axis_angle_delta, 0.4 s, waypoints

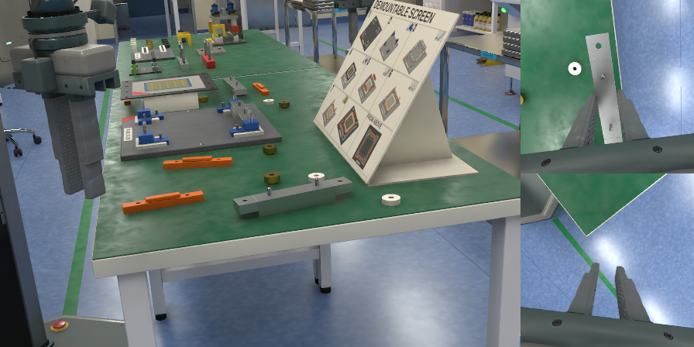R 481 -448 129, 0 0 -100, 94 -33 0, 26. L 700 541 110, 0 0 -100, 90 44 0, 29. Base. Camera 895 -1096 385, -27 90 -33, 96 26 -7

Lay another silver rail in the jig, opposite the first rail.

right position: 0.0 0.0 0.0
left position: 0.0 0.0 0.1; gripper: 0.0
base: -2.6 -0.8 5.8
